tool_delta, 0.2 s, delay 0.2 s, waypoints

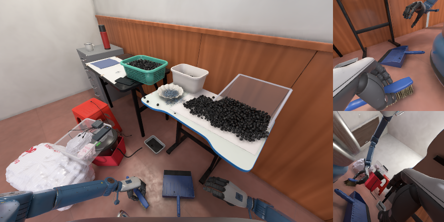R 289 931 294, -62 65 44, -66 -74 17, 79, tips 21 16 177, 30 117 178, 6 117 178, -18 118 173, -39 121 155. L -195 1096 319, 29 93 -23, -75 7 -66, 30, tips 21 -37 177, 30 -88 178, 6 -88 178, -18 -87 173, -39 -85 155. Head 0 40. Camera 1160, 0 65 76, 100 0 0

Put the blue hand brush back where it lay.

R500501500500500500501t500500500i500500500m500500500r500500500l500500500 L501501501500500500485t499483496i499510497m500503499r500502500l500502500 E498504
